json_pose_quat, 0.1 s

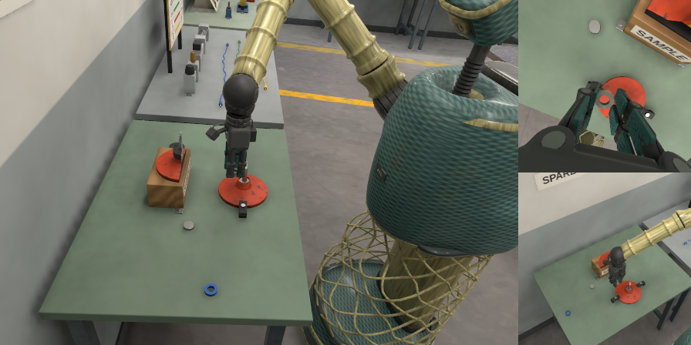R 638 -40 156, 1 1 -100, 0 -100 -1, 28. Base. Camera 788 780 790, -21 -76 -61, -98 19 9
{"arm": {"position": [0.638, -0.040, 0.156], "rotation": [0.003, -1.000, 0.000, -0.007], "gripper": 0.028}, "base": [0.000, 0.000, 0.000]}

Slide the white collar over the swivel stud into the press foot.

{"arm": {"position": [0.612, -0.081, 0.154], "rotation": [0.000, -1.000, 0.000, -0.003], "gripper": 0.018}}
